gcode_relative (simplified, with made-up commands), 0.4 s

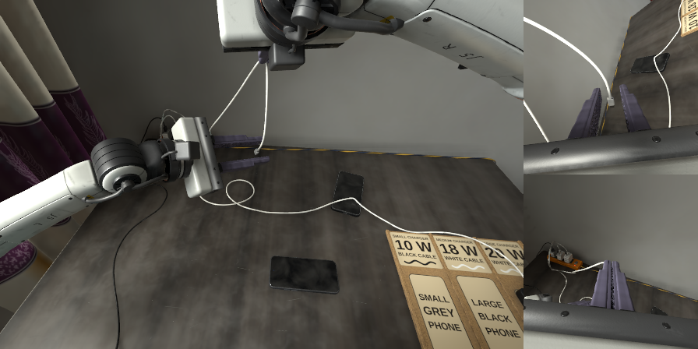R 554 34 398, 85 18 -50, 21 -98 0, 1. L 550 47 208, 63 -70 -35, -71 -34 -62, 33. Base. Head 5 44. Camera 152 7 525, 72 6 -69, 9 -100 0

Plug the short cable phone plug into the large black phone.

T1 G91 G1 X0.0 Y0.0 Z0.0 A0.0 B0.0 C0.0 S0.3
